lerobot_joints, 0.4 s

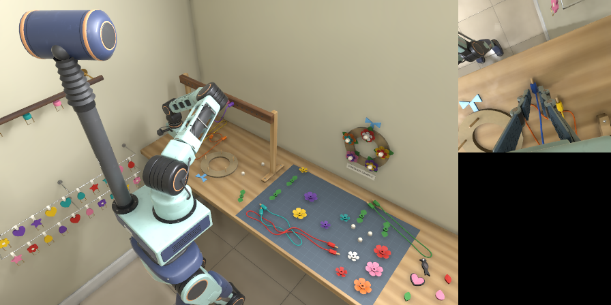R joints -18 76 57 85 -71 59 -81, 367 446 40, 0 0 -100, 9 100 0, 20. Torso joints 407. Base. Camera -315 -697 1123, 50 57 -65, 71 -70 -7
{"j1.pos": -18.0, "j2.pos": 76.5, "j3.pos": 57.2, "j4.pos": 85.4, "j5.pos": -71.3, "j6.pos": 59.5, "j7.pos": -80.5, "grip.pos": 15, "t1.pos": 407.1, "forward.pos": 0.0, "left.pos": 0.0, "turn_left.pos": 0.0}

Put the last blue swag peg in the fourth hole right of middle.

{"j1.pos": -18.8, "j2.pos": 78.0, "j3.pos": 55.8, "j4.pos": 84.5, "j5.pos": -72.4, "j6.pos": 57.9, "j7.pos": -80.3, "grip.pos": 15, "t1.pos": 407.2, "forward.pos": 0.0, "left.pos": 0.0, "turn_left.pos": 0.0}
